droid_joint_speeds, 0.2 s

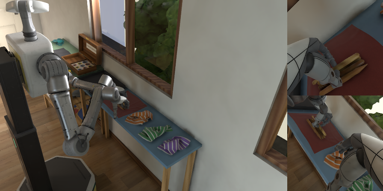R joints -9 34 -15 142 27 -82 11, 416 -265 132, 0 0 -100, 90 43 0, 104, tips 9 -10 133, 25 112 135, 6 113 135, -11 113 131. L joints 28 7 -60 90 -6 -81 67, 563 -59 27, -1 0 -100, -100 4 1, 1, tips 18 -39 122, 19 -65 123, 7 -48 70, -11 -45 62. Torso joints 813. Base. Camera -284 -1373 1137, 52 65 -56, 79 -61 3

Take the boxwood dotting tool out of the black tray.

[0.00, 0.00, 0.00, 0.00, 0.00, 0.00, 0.00, 0.00, 0.000, 0.000, 0.000, 0.000, 0.000, 0.000, 0.000, 0.000, 0.000, 0.000, 0.000, 0.000, -0.02, 0.00, -0.01, -0.05, -0.02, 0.06, 0.02, 1.00, 0.000, 0.000, 0.000, 0.000, 0.000, 0.000, 0.000, 0.000, 0.000, 0.000, 0.000, 0.000, 0.000, 0.000, 0.000, 0.00]
